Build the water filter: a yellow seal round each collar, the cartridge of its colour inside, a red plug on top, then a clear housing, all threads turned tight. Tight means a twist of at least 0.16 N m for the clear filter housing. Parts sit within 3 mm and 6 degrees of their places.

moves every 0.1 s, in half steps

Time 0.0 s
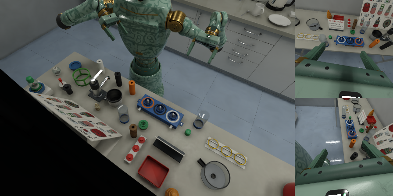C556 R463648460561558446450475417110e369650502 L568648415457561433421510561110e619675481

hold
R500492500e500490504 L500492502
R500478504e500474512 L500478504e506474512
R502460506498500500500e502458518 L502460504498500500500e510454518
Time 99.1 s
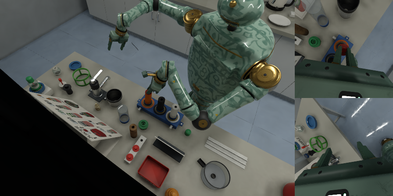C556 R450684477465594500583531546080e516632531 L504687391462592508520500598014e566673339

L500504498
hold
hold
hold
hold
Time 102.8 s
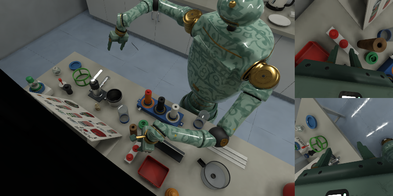C556 R450684477465594500583531546080e516632532 L492707320463593501502500600034e582676320

L490524500
L486532500
L486532500500498500500
L488530502
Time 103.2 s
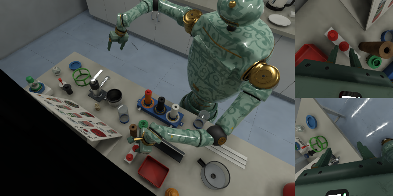C556 R450684477465594500583531546080e516632532 L490713320464593501502500600034e580677322

L490524502
L494520500
L496514500
hold
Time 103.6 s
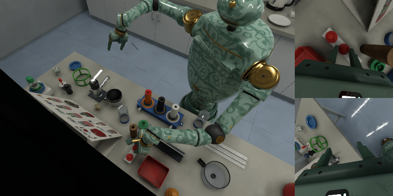C556 R450684477465594500583531546080e516632532 L488717320464593501502500600034e579677324

hold
hold
L500500500500500500466
hold
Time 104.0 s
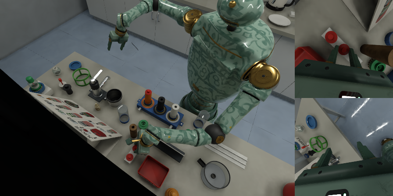C556 R450684477465594500583531546080e516632532 L488718320464593501502500600019e579677324

hold
hold
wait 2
L502476500e498500502
L506452506500502500500
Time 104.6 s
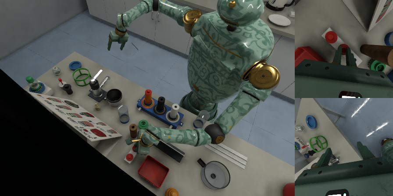C556 R450684477465594500583531546080e516632532 L488716320464593501502500600014e579677324

L525442523500504500500
L543444543500508498500
L556444557500510498500
L560440560500510498500
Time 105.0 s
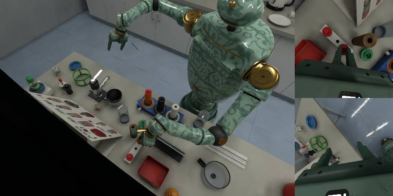C556 R450684477465594500583531546080e516632532 L495704328464593502506500600014e583678322

L560440564500510498500
L558440564502510498500
L554438567502512498500e501482480
L552438571502512498500e491472478
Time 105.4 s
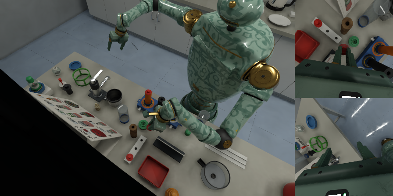C556 R450684477465594500583531546080e516632532 L507691341464593505514500599014e586677318

L552446575500512496500e487464476
L552454581500512498500
L552466585502510498500
L554476587502510498500
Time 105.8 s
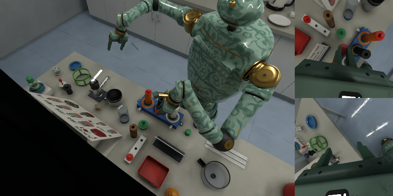C556 R450684477465594500583531546080e516632532 L518681358464593507521501598014e583669313

L552484579502510498500
L546490571502508498500e478482507
L536496559500508498500e478492513
L525500545500506500500
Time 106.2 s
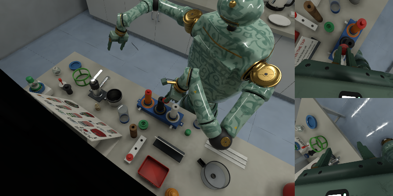C556 R450684477465594500583531546080e516632532 L526679371465593509526500596014e578665314

L515500526
hold
hold
hold
hold
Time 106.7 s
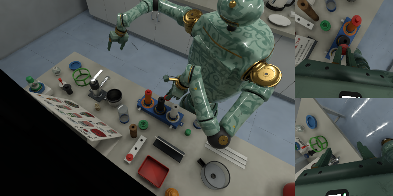C556 R450684477465594500583531546080e516632531 L529679376465593510528500596014e577664315

hold
hold
L502500498
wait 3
L488504506
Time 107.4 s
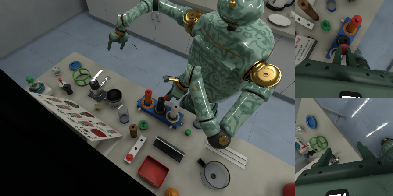C556 R450684477465594500583531546080e516632532 L529679376465593510528500596014e577665315

L474510511
L472510513
L476508513
L484508508
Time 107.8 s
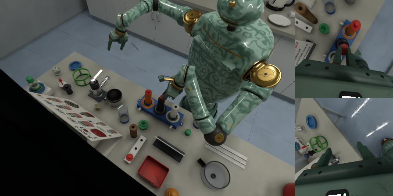C556 R450684477465594500583531546080e516632532 L523681378466593510528500596014e575667319

L492508504
L498510502
L500510500
L500510500
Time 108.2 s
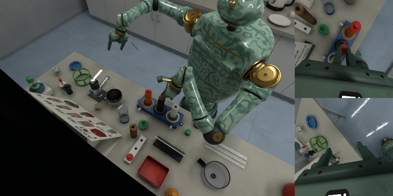C556 R450684477465594500583531546080e516632532 L522683379465593510528500596014e575669321

L500508500
L502506500
hold
hold
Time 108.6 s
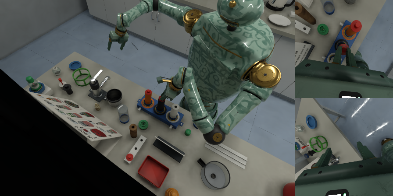C556 R450684477465594500583531546080e516632532 L522684379465593510528500596014e576671321

hold
L500504500
L500508500
L502514500
L502516498
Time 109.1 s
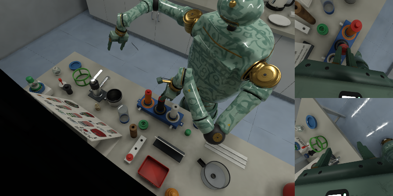C556 R450684477465594500583531546080e516632532 L522685379465593510528500596014e577672322

L500516498
L500516498
L500516498
L500518498
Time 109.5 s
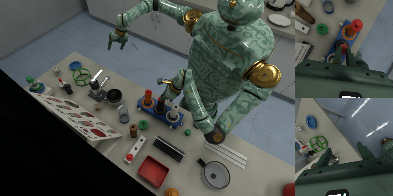C556 R450684477465594500583531546080e516632532 L522687379464593511528500596014e578673322

L500522498
hold
L502524496
hold
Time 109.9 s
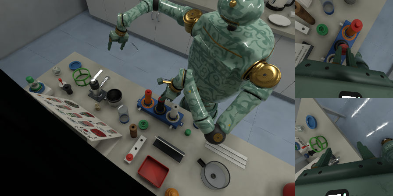C556 R450684478465594500583531546080e516632532 L522687379463592511528500596014e578674322

hold
L500526498
hold
hold
hold
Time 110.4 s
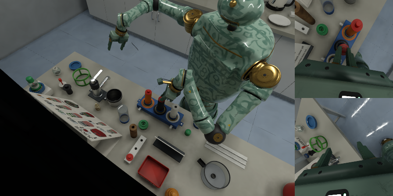C556 R450684477465594500583531546080e516632531 L522687379463592510528500596014e578674323

L500500498500500498500
L500502498500500494520
hold
hold
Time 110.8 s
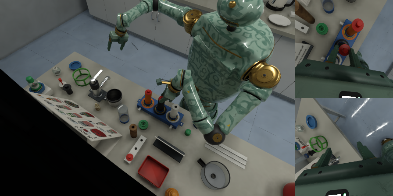C556 R450684477465594500583531546080e516632531 L522688379466593510528500596034e577673322

L502498500
hold
hold
hold
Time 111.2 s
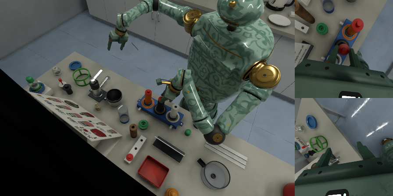C556 R450684477465594500583531546080e516632532 L522687379466593510528500596034e577673322

hold
hold
hold
hold
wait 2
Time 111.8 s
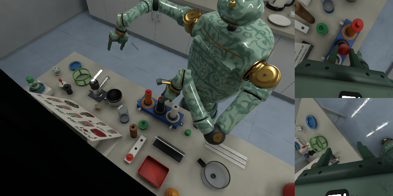C556 R450684477465594500583531546080e516632532 L522687379466593510528500596034e577673322

L502480496500498500500
L500462484500496500500
L485462456500490500500
L466474427500482500500e509482476
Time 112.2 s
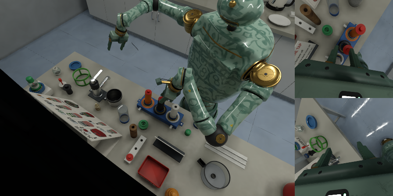C556 R450684477465594500583531546080e516632532 L520681372465593508523500597034e576667318

L454484409500478500500e515494480
L451492403500476500500e516500484
L451502401500476502500
L451516403500476502500
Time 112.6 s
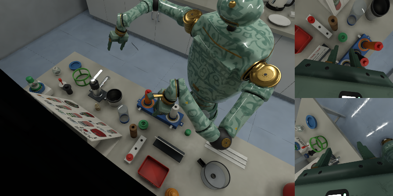C556 R450684477465594500583531546080e516632532 L509680352464593503506499600034e579667314

L452534409500476502500
L454548413498474502500
L456558417498474502500
L454560419498474502500
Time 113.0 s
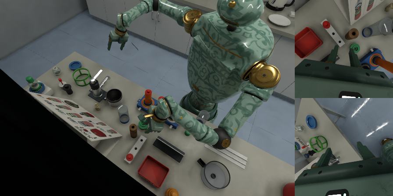C556 R450684477465594500583531546080e516632532 L499691333464593496487499599034e581672317

L452560419498476502500
L452556421498476502500
L456548427498476504500
L460540437498480504500
